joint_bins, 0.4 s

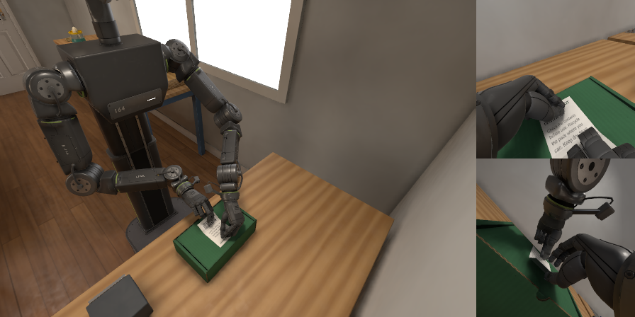R joints 9 11 -55 94 -63 -59 75, 502 -15 900, 67 -12 -74, 75 8 66, 17, tips 13 21 104, 20 51 105, 5 51 105, -9 35 50, -18 33 45. L joints 43 20 -64 76 35 -38 60, 581 -12 888, -4 -50 -86, -100 7 0, 0, tips 13 -33 104, 20 -41 105, 5 -37 102, -9 -35 51, -18 -33 46. Torso joints 837. Base. Camera 876 -274 1563, -52 55 -65, 72 70 3

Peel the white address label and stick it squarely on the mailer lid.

128 128 130 131 135 128 122 68 128 128 128 128 128 128 128 128 128 128 127 131 128 128 130 128 128 128 127 129 128 127 0 128 128 128 128 128 128 128 128 128 128 128 128 128 128 128 128 128 128 128
